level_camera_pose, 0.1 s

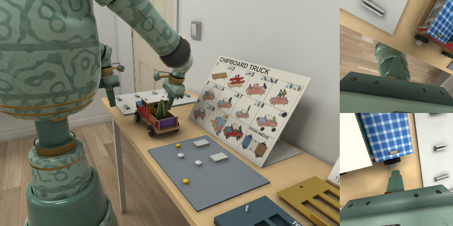R -7 406 1027, -25 96 9, -44 -20 87, 0. L -239 371 977, 15 99 -9, 64 -16 -75, 0. Base. Camera 450, 0 39 92, 100 0 0
R498601507475596509456480587000 L440593494515599491564484425000 B500500500

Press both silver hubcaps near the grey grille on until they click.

R498605507475596514456476586000 L451599488522597488548479415000
